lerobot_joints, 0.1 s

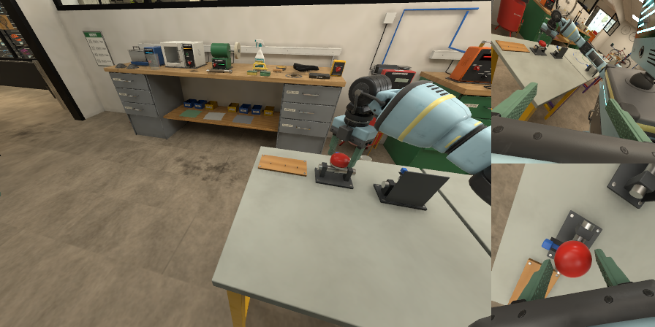R joints 118 46 -75 65 -96 101 91, 618 -406 95, 0 1 -100, -95 -30 0, 68. L joints 68 40 19 128 -53 92 12, 341 233 314, 5 -97 -24, -91 -14 38, 110. Torso joints 368. Base. Camera 213 -16 432, 78 -14 -61, -18 -98 0
{"right_j1.pos": 117.8, "right_j2.pos": 46.5, "right_j3.pos": -75.4, "right_j4.pos": 65.4, "right_j5.pos": -96.3, "right_j6.pos": 101.0, "right_j7.pos": 90.6, "right_grip.pos": 62, "left_j1.pos": 67.6, "left_j2.pos": 40.0, "left_j3.pos": 19.4, "left_j4.pos": 127.6, "left_j5.pos": -53.1, "left_j6.pos": 91.8, "left_j7.pos": 12.4, "left_grip.pos": 100, "t1.pos": 367.6, "forward.pos": 0.0, "left.pos": 0.0, "turn_left.pos": 0.0}

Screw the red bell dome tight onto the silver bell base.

{"right_j1.pos": 117.9, "right_j2.pos": 46.6, "right_j3.pos": -75.7, "right_j4.pos": 65.8, "right_j5.pos": -96.2, "right_j6.pos": 100.7, "right_j7.pos": 62.4, "right_grip.pos": 62, "left_j1.pos": 67.7, "left_j2.pos": 40.0, "left_j3.pos": 19.4, "left_j4.pos": 127.6, "left_j5.pos": -53.1, "left_j6.pos": 91.8, "left_j7.pos": 12.4, "left_grip.pos": 100, "t1.pos": 367.6, "forward.pos": 0.1, "left.pos": 0.2, "turn_left.pos": 0.0}
